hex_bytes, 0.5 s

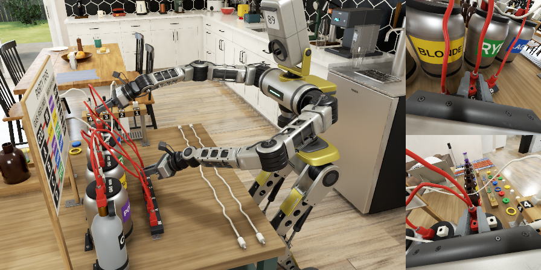R -428 491 1225, -87 42 -25, -28 0 96, 16. L -230 669 1033, -88 42 22, 24 0 97, 16. Base. Camera 1535, -1 45 89, 100 2 0

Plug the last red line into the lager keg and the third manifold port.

7DE7F7812800800800FFD7E1807816800800800FF3800800800
